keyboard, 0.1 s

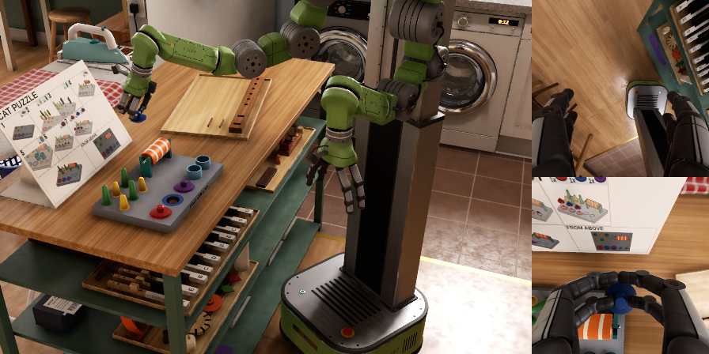R -403 862 1751, -30 95 11, 29 -2 96, 0, tips 18 -9 130, 18 4 130, -18 16 130, -18 -16 130. L 170 840 1286, 0 100 0, -58 0 82, 126, tips 18 74 147, 18 -74 147, -18 -74 147, -18 74 147. Base. Camera 1016, 0 53 85, 100 -1 0

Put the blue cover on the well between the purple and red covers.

R> d4 s23 q4
